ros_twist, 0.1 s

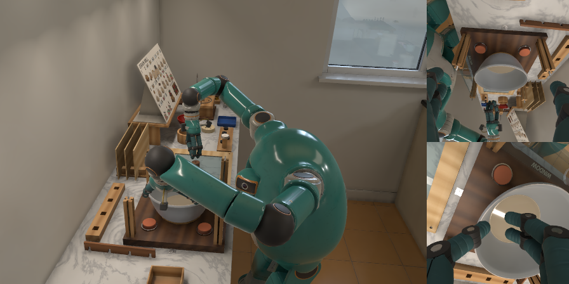R 315 -225 1082, -4 18 -98, -31 93 18, 17, tips 0 -18 145, 12 16 146, -12 16 146. L 419 218 1192, -12 -56 -82, 98 -21 0, 126, tips 0 75 145, 12 -74 146, -12 -74 147. Base. Camera 443 1151 1847, -13 -88 -46, -99 13 3

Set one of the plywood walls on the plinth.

right_twist: {linear: {x: 0.145, y: -0.200, z: -0.005}, angular: {x: 0.03, y: 0.02, z: -1.31}}
right_gripper: {position: 0.017}
right_thumb: {thumb_x: 0.000, thumb_y: 0.000, thumb_z: 0.000}
right_index: {index_x: 0.000, index_y: 0.000, index_z: 0.000}
right_middle: {middle_x: 0.000, middle_y: 0.000, middle_z: 0.000}
left_twist: {linear: {x: 0.000, y: 0.000, z: 0.000}, angular: {x: 0.00, y: 0.00, z: 0.00}}
left_gripper: {position: 0.126}
left_thumb: {thumb_x: 0.000, thumb_y: 0.000, thumb_z: 0.000}
left_index: {index_x: 0.000, index_y: 0.000, index_z: 0.000}
left_middle: {middle_x: 0.000, middle_y: 0.000, middle_z: 0.000}
cmd_vel: {linear: {x: 0.000, y: 0.000}, angular: {z: 0.00}}
